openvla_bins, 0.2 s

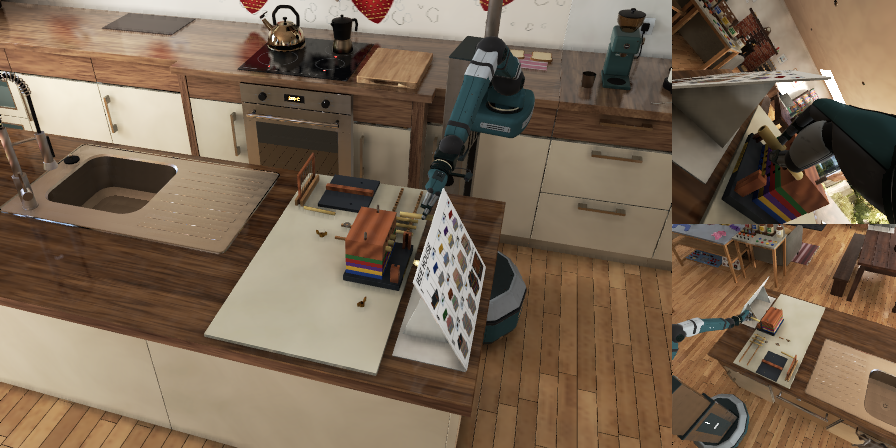R 266 -27 1837, -36 91 23, -27 14 -95, 4, tips 16 33 124, 16 60 125, 7 44 66. Base. Camera 1227, -2 -81 -59

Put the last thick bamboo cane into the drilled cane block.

121 149 123 127 127 128 0 129 130 127 129 126 127 128 128 127 128 128 128
